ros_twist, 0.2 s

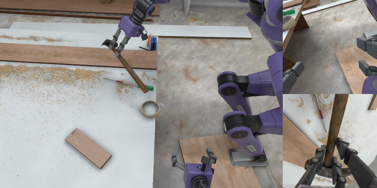R 757 -221 490, 54 28 -80, 52 63 57, 22. L 395 215 314, 4 -83 -56, -100 -3 -2, 128. Camera 586 551 1194, 4 -59 -81, -100 -7 1

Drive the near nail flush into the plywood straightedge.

right_twist: {linear: {x: -0.033, y: -0.055, z: -0.057}, angular: {x: -0.43, y: 0.43, z: 0.14}}
right_gripper: {position: 0.000}
left_twist: {linear: {x: 0.000, y: 0.000, z: 0.000}, angular: {x: 0.00, y: 0.00, z: 0.00}}
left_gripper: {position: 0.128}
